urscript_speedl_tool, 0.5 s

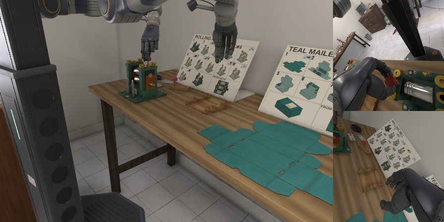R 184 164 833, 0 100 0, 27 0 96, 44, tips 15 17 124, 22 76 126, 4 76 126, -13 76 121, -27 78 109. L -86 213 1072, 1 100 0, 17 0 99, 24, tips 16 -27 124, 24 -66 125, 6 -67 125, -10 -43 55, -22 -42 50. Base. Camera 411, 0 41 91, 100 0 0

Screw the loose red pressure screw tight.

speedl(in_tool([0.000, -0.001, 0.000, 0.00, 0.00, 0.00]), a=5) # right
rq_move(139) # right
set_thumb([0.000, 0.000, 0.000]) # right
set_index([0.000, 0.000, 0.000]) # right
set_middle([0.000, 0.000, 0.000]) # right
set_ring([0.000, 0.000, 0.000]) # right
set_little([0.000, 0.000, 0.000]) # right
speedl(in_tool([0.000, -0.001, -0.002, 0.00, -0.01, 0.96]), a=5) # left
rq_move(231) # left
set_thumb([-0.003, 0.000, -0.001]) # left
set_index([0.000, 0.002, -0.001]) # left
set_middle([0.002, 0.002, 0.000]) # left
set_ring([0.000, 0.000, 0.000]) # left
set_little([0.000, 0.000, 0.000]) # left
set_base([0.000, 0.000, 0.000])
